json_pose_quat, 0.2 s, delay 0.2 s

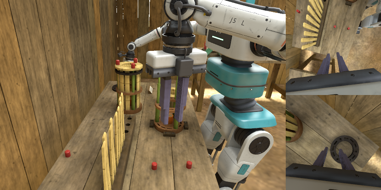R 514 -563 77, 18 6 -98, 30 -95 0, 48. L 455 416 347, 0 0 -100, -98 -20 0, 28. Base. Camera 592 847 608, -13 -90 -41, -99 14 2
{"right": {"position": [0.514, -0.563, 0.077], "rotation": [0.014, -0.984, -0.153, -0.094], "gripper": 0.048}, "left": {"position": [0.455, 0.416, 0.347], "rotation": [0.002, 0.775, -0.632, 0.001], "gripper": 0.028}, "base": [0.000, 0.000, 0.000]}

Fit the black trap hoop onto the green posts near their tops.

{"right": {"position": [0.515, -0.563, 0.067], "rotation": [0.013, -0.983, -0.152, -0.098]}}
